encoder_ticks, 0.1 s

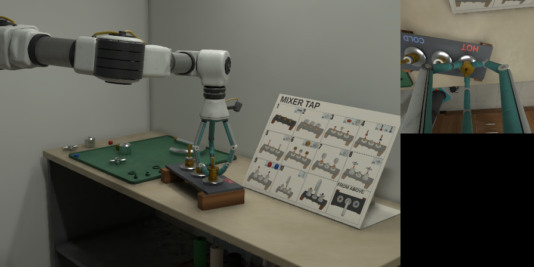R joints 94 106 -100 107 87 -83 155, 308 -680 86, 0 0 -100, -90 -43 0, 26, tips 0 -19 198, 16 10 198, -18 10 199. Torso joints 369. Base. Camera -1182 -1189 571, 91 34 -24, 35 -94 1
3118,3253,908,3261,3037,1108,3817,26,0,-19,198,16,10,198,-18,10,199,369,0,0,2048

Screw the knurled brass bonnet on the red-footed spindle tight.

3118,3254,909,3262,3037,1106,3829,27,0,11,186,-22,-9,179,21,-15,178,369,0,0,2048
